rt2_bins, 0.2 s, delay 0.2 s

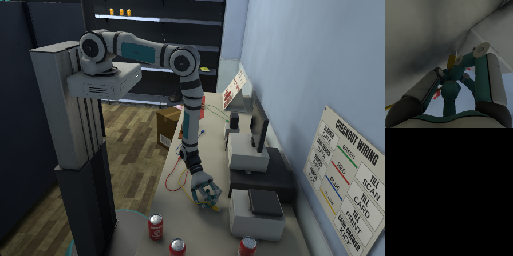R 563 -235 36, 46 -70 -54, 11 -55 82, 24, tips 0 24 110, 19 -10 106, 8 8 132, 15 -20 74, -8 -3 132. Base. Camera 507 -940 760, -5 88 -46, 99 9 5

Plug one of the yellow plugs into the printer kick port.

0 129 128 128 127 129 130 216 128 128 128 128 128 128 128 128 128 128 128 128 128 128 128 128 128 128
